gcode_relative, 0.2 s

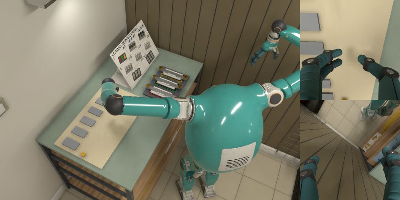R 267 -350 1153, 0 0 -100, 0 100 0, 126, tips 0 -75 146, 12 74 147, -12 74 147. L 304 555 905, 1 0 -100, -69 -73 0, 32, tips 0 25 145, 12 -24 147, -12 -24 146. Base. Camera -711 571 2262, 60 -15 -79, -23 -97 0

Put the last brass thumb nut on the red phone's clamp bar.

T2 G91 G1 X-37.7 Y38.9 Z-0.7 A-0.3 B0.2 C13.3 S31.7
